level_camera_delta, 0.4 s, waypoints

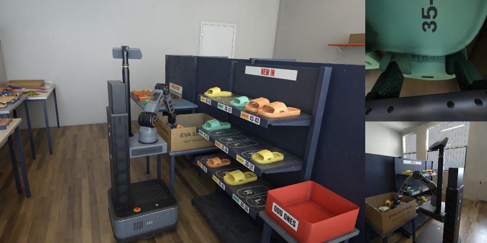R -86 724 2204, 0 94 33, -90 14 -40, 83. Base. Camera 1375, 1 27 96, 100 -3 0

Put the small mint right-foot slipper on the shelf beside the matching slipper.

R500525508501499500500 B500500500
